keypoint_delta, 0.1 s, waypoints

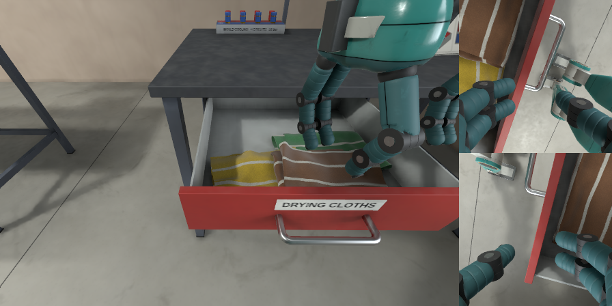R 278 141 169, -10 99 -13, -27 9 96, 39, tips 0 -29 145, 12 27 146, -12 27 147. L 120 140 164, 8 99 -11, 28 -12 -95, 39, tips 0 28 145, 12 -27 147, -12 -27 147. Base. Head 0 42. Camera 1041, 0 67 74, 100 0 0

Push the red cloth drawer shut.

R500501502499501504501500495t500500500i500500500m500500500 L500502503498499502501499493t500500500i500499500m500500500 B456501501 E500499
